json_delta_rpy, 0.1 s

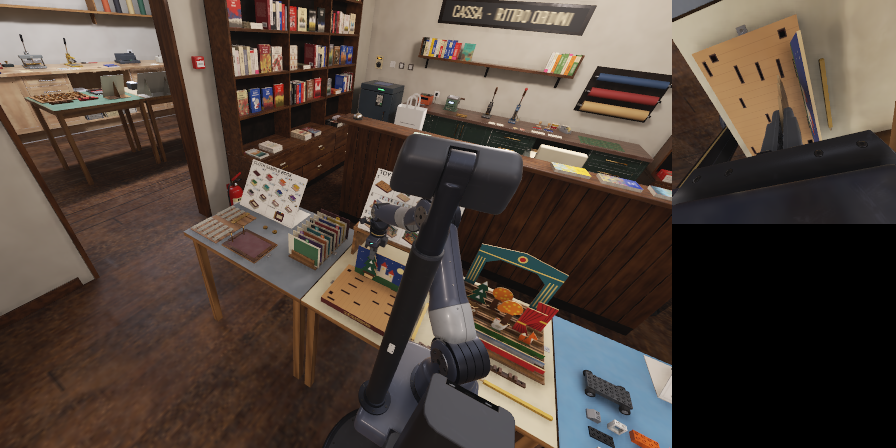R 436 379 179, 0 0 -100, 100 -4 0, 3. Base. Camera -453 137 972, 73 36 -58, 49 -87 9

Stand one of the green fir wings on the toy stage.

{"arm": {"position": {"x": 1.8, "y": 13.1, "z": -9.1}, "grip": 0.00}}
